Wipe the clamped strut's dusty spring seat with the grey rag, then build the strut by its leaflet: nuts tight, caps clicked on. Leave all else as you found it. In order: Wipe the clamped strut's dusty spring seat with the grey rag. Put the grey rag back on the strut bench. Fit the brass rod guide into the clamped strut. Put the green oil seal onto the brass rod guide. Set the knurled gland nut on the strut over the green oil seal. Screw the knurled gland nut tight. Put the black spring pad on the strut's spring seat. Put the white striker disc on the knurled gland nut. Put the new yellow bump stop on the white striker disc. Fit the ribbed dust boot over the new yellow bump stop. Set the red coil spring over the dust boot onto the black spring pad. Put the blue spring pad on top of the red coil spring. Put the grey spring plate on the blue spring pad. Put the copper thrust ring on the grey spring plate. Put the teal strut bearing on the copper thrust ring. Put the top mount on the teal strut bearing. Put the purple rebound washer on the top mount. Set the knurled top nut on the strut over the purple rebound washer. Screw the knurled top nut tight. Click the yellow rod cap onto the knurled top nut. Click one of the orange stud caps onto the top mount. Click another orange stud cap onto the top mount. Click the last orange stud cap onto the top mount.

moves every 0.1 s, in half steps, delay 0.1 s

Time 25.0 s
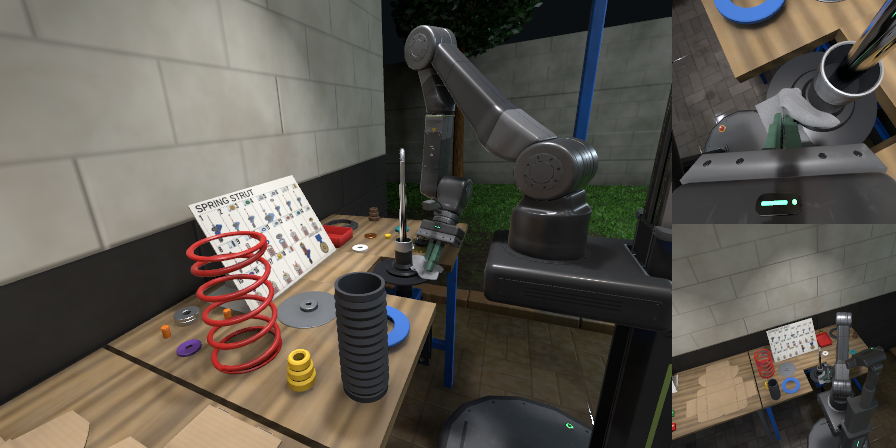C517 R554597444455582465438500579003e565457481

R476502470498534500500
R475502476500530502500
hold
R500502498500500500500
R512502512500484500500
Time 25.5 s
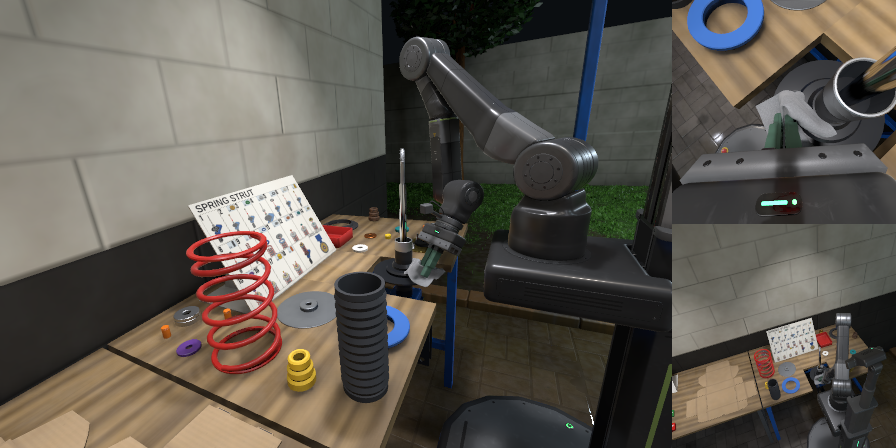C517 R549597438448582475457500590003e562462485

R520502523500470500500
R524502530500466500500
R520502533500466500500
R515502536500464500500
R511502537502464500500
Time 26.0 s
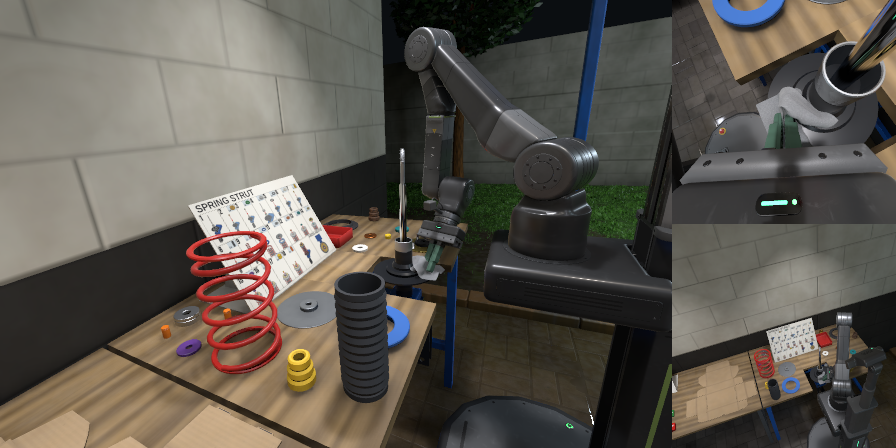C517 R554597445456581462435500576003e566458482

R507502537502466498500
R503502536502468498500
R498502525502478498500
hold
R500502488502508500500
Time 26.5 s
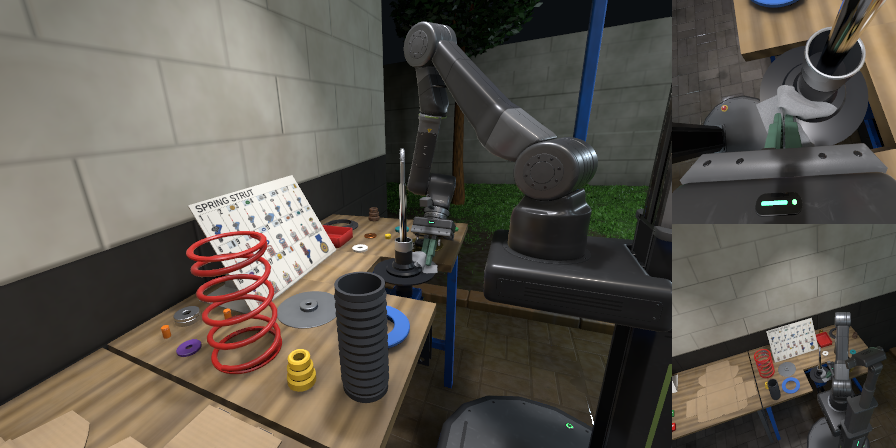C517 R555597453468582452418500557003e565456479

R501502471500524500500
R497502462500532500500
R493502461500534500500
R488502459500534500500
R483502462500536500500
